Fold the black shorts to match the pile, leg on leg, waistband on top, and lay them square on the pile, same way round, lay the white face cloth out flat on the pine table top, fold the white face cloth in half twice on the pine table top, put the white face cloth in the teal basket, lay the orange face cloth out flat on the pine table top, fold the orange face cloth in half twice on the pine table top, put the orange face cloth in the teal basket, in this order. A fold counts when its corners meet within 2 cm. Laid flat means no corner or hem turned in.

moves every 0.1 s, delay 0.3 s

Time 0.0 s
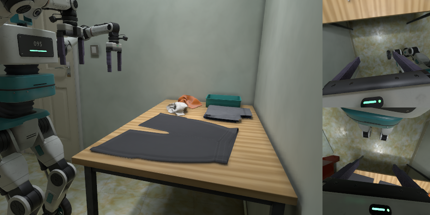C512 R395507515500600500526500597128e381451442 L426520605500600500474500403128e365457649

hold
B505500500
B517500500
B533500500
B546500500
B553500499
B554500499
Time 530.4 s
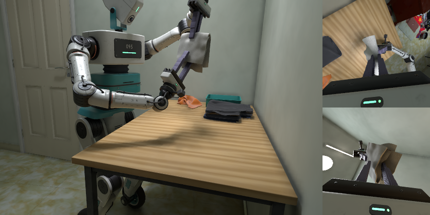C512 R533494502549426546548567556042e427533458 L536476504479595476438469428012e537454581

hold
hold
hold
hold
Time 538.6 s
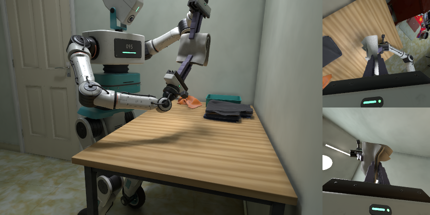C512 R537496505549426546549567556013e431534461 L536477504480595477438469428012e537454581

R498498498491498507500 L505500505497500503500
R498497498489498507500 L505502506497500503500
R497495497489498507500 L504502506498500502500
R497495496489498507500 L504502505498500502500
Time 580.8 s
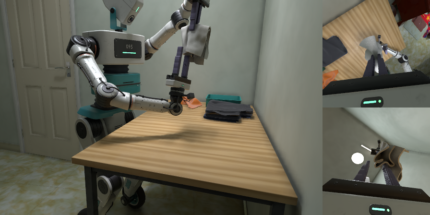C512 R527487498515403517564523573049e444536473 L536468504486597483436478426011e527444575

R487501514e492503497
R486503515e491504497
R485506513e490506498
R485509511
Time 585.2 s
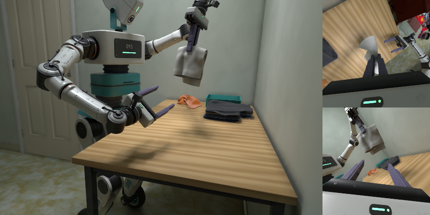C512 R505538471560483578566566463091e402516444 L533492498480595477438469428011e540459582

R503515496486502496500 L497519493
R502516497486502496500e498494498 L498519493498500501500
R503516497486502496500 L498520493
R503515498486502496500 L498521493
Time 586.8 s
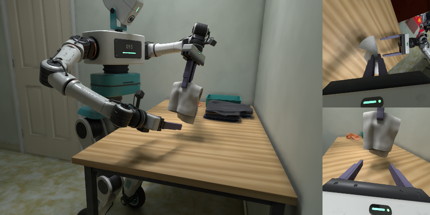C512 R511565466562531572574507434100e406513443 L527531483475593471439462430011e543479577

R508519510 L502526501497500502500
R508516510 L503525503496500503500e505515512
R507511509 L506522508496500504500
R505507506 L511518513495500504500
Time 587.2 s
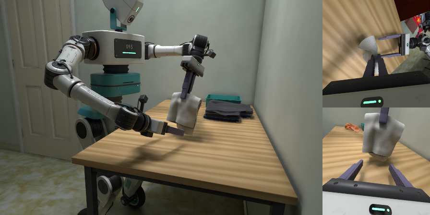C512 R514573468560537570576500435100e410515444 L527543482473591469440459431011e544487578

R503505503 L512517515494500504500
R502503502 L512516514494500505500
L511515512495500505500
R501501501 L510512511496500504500
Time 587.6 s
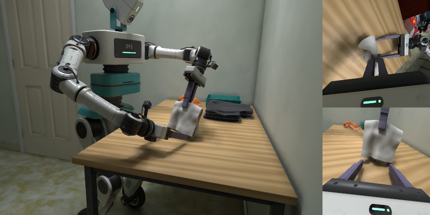C512 R517578471561537570576500435100e413518446 L530553485469588464442452434011e547494585

L507508509497500503500
L505506506498500502500
hold
hold
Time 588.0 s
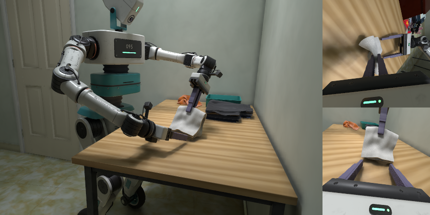C512 R518579472561537570576500435100e414519446 L534559491463582457446443438011e548501594

hold
hold
hold
R499500499 L499498499
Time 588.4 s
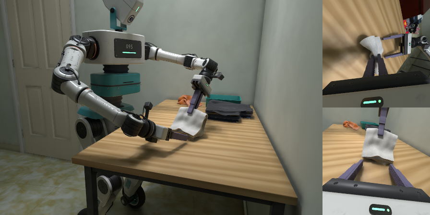C512 R518579472561537570576500435100e414519446 L536561492462581456447441439011e548503596

R498500497 L498495498
R496500496 L496491496501500499500
R495500495 L495488495
R495500494 L495487494502500499500
R495500494 L495488493502500498500
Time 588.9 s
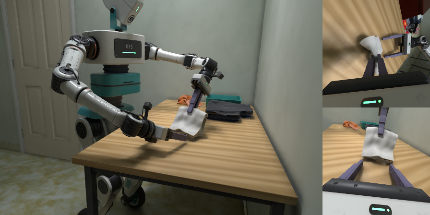C512 R517579471561537570576500435100e414519446 L535560492462581456447442438011e549502596

R494500494 L494488492
R493500492 L493489492501500499500
R493500492 L493489492502500499500e498489489
R494500492 L492489491502500498500e498487488
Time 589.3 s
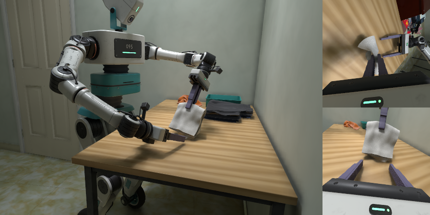C512 R515579469561537570576500435100e413519446 L533554489464583458445445437011e548499592

R494500492 L492490490
R494500493 L491491490501500499500
R494500493 L492491490502500499500
R493500492 L491492490502500499500
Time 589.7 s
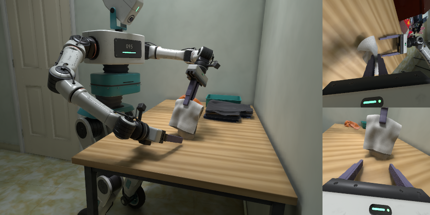C512 R512579465561537570576500435100e411518445 L529549485466585460444448436011e547494588

R493500491 L491493489501500499500
R493500492e498494498 L491493489501500498500
R493500492e496495499 L490494489
R493500491 L490496489501500499500
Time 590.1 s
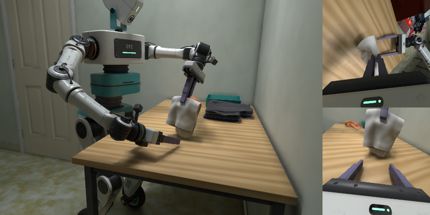C512 R509579462561537570576500435100e410518445 L526546481467587462443450434011e545492582

R492501492 L490498488501500499500
R493500491 L490499487501500499500
R492500491 L490501488
R492500491 L491502489
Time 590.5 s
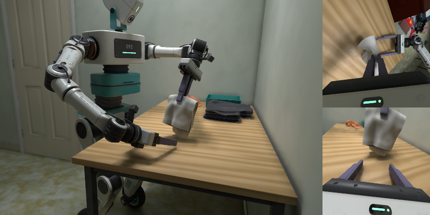C512 R506579458561537570576500435100e409517445 L521544476468588464443452434011e543489576

R495500494 L495505494
L501508501499500500500
R502500502 L506508507499500501500
R504499505 L508507510499500501500
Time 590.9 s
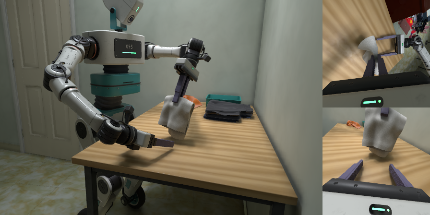C512 R502579455561537570576500435100e408517444 L517544471469588464442453433011e539489570

R505500506 L509506511499500501500e507502513
R506500507 L510505512499500501500
R507500509 L510504512499500501500
R508501510 L510504512499500501500
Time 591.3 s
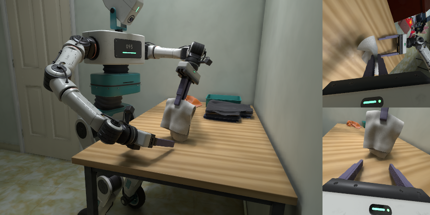C512 R503579455561537570576500435100e408517445 L520548474468587463443451434011e541492573

R509500510 L510504512499500501500
R508500510 L509505512499500502500
R508500509 L510505511499500502500
R508500509 L510505511499500501500
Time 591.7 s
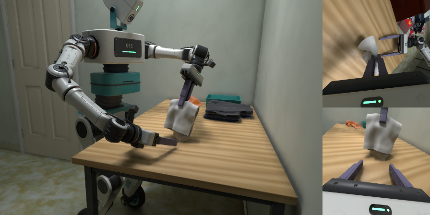C512 R507579459561537570576500435100e409517445 L524549479467586461443449435011e544493579

R508500509 L509505511498500501500
R508500510 L510506511498500501500
R508500510 L509507511499500502500
R507500509 L509507511498500502500
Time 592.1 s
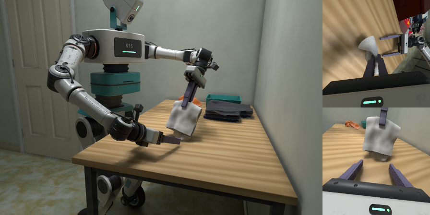C512 R510579463561537570576500435100e411518445 L528552484465585460445447436011e546496585

R507500508 L509507511498500502500
R507500509 L509507511498500502500
R507499509 L509507510498500501500e503504512
R507500508 L508508510498500501500e503503512
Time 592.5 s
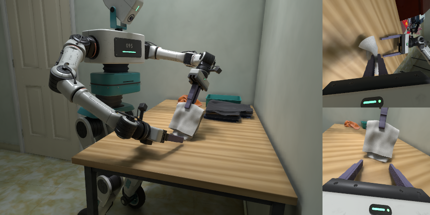C512 R514579467561537570576500435100e412518446 L533555489463583457446444437011e548499591

R507500507 L508508509498500502500
R506499507 L507507509498500502500
R505500506 L506506507
R503500504 L504504504499500501500
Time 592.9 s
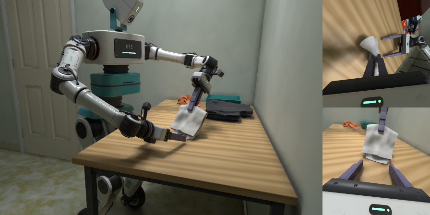C512 R517579471561537570576500435100e413519446 L536558493461581455447441439011e549501597

L502502502
hold
L500500500
hold
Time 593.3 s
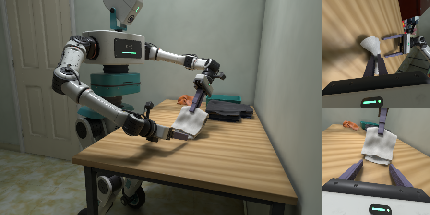C512 R519579473561537570576500435100e414520446 L539560496460579454449439440011e549503600

hold
R503501500500500500481e504497500
R505502501500500500463
R507502501
R506503501500500500460
R506502501500500500460
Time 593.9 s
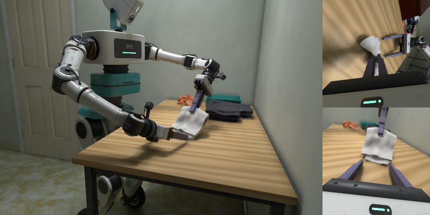C512 R519579473561537570576500435100e415519446 L539560496460579454449439440011e549503600

R505502501500500500468
hold
R501500500
hold
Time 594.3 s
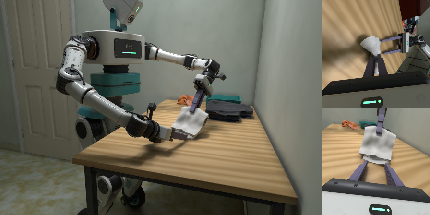C512 R522580474561537570576500435059e418520447 L539560496460579454449439440011e549503600

hold
hold
L502500503499500501500
L504499505498500501500
L505499506498500502500
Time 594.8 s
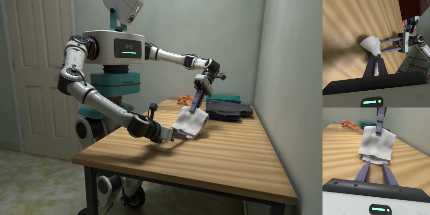C512 R523580474561537570576500435045e419520448 L539560496460579454449439440011e549503600

L505499505498500502500
L505500505498500502500
L505500506498500501500
L505499506498500501500
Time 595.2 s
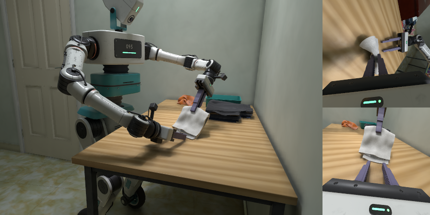C512 R523580474561537570576500435045e419520448 L540560498458577452450436442011e549504603

L504499505498500502500
L502499503
L501500501
hold
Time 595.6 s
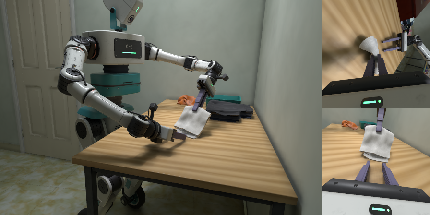C512 R523580474561537570576500435045e419520448 L543560500457575450451434443011e549505606

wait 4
L498499503
L496499505
L495498508
L493498510499500501500
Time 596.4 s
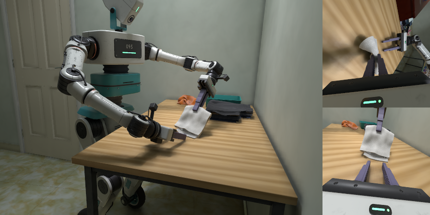C512 R523580474561537570576500435045e419520448 L543560501456574449452433444011e549506606

L493498510
L493498510499501501500
L493497510
L492497511
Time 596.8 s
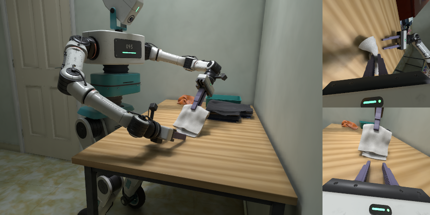C512 R523580474561537570576500435045e419520448 L541559504456574449452433444011e550506611

L492497511500500501500
L493498510499500501500
L493498510e500495513
L493498510499500501500e500495512
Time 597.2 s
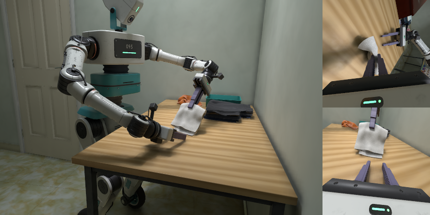C512 R523580474561537570576500435045e419520448 L538558508455573449452432445011e550506616

R500500500 L494498509e499499510
L495498506
hold
hold
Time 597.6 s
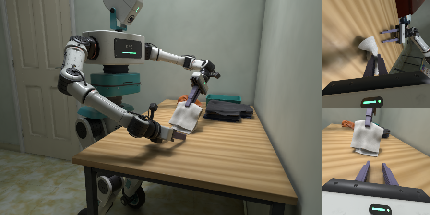C512 R523580474561537570576500435045e419520448 L535557513455572448453431445011e549505622

L500500500
hold
hold
L498500502
L497500505
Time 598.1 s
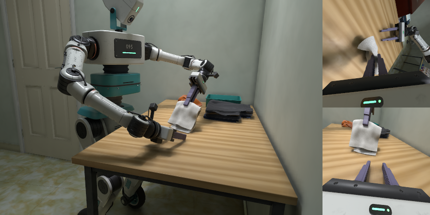C512 R523580474561537570576500435045e419520448 L533557515455572448453431445011e549505624

L495501508
L494501510
L492501510
L493500510
L493500510
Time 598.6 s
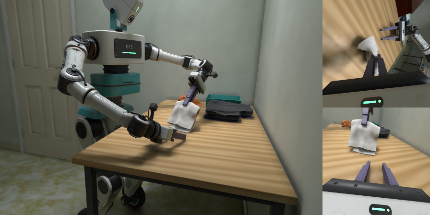C512 R523580474561537570576500435045e419520448 L532557517455572447453431445011e549505626

L493500511
L492501511
L492501510
L492501510
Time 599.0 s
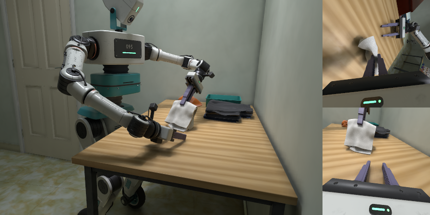C512 R523580474561537570576500435045e419520448 L529557521455572447453431445011e548504631

L493501510
L494500508
L496500506
hold
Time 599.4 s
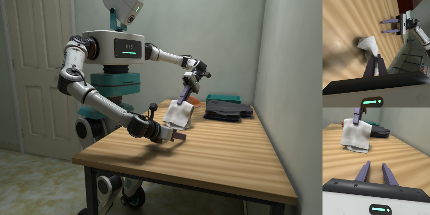C512 R523580474561537570576500435045e419520448 L526558526455572447453431445011e547504636

hold
hold
L500500500
hold
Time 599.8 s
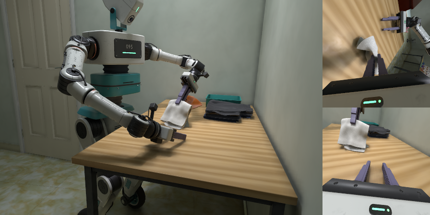C512 R523580474561537570576500435045e419520448 L524558528455572447453431446011e546504638

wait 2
L501500503500499500500
L502501506500498500500
L502501509500496500500
L502501511500495500500
L503502512499495501500
L503502513499495501500
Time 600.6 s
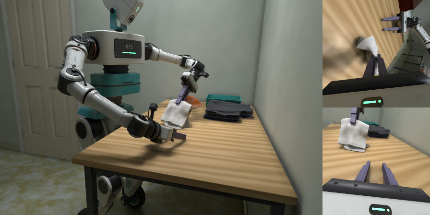C512 R523580474561537570576500435045e419520448 L524558530456572447454431445011e545503640

L503502512500495500500
L503501512501495500500
L503501512500495500500
L503502513500495500500
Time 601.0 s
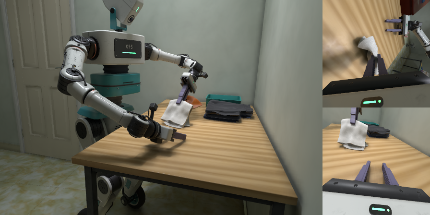C512 R523580474561537570576500435045e419520448 L526559535459572443458430442011e542502647

L503502513500494500500
L503502512500494501500
L503502512500495501500
L503502512500495500500
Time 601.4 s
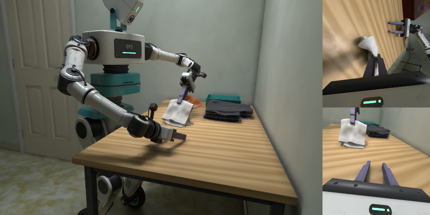C512 R523580474561537570576500435045e419520448 L527559540464572440463431439011e539500654

L502501510500496500500
L502501507500497500500
hold
L500500501
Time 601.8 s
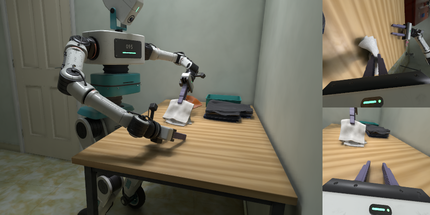C512 R523580474561537570576500435045e419520448 L529560545469572437468430436011e535497660

hold
hold
R500500504499499500500
R499499509499498500503
R498498516500495500500
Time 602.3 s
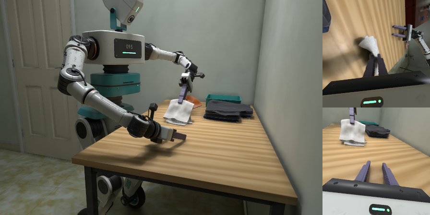C512 R523580474561537570576500435045e419520448 L529561547471572437470430435011e534496662

R498497521501493500505
R498497527500492500500
R497497531500491500508
R497498533500490500500
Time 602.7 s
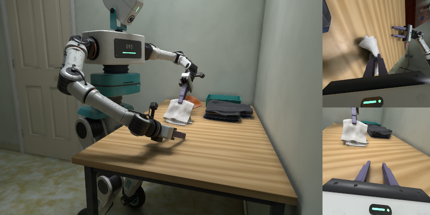C512 R522580478558538572578500438045e419520448 L529560547471572437470430435011e534496662

R497499532500490500500
R498499532500491500500
R498499532500493500500
R499500531500496500500
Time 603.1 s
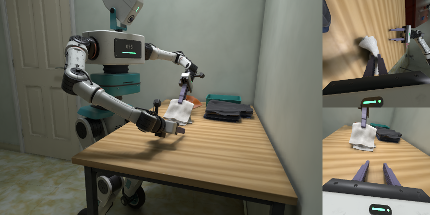C512 R521579490548538579586500449053e423520449 L529560547471572437470430435011e534496662

R499501530e503500501
R499503530
R499503530
R499504527
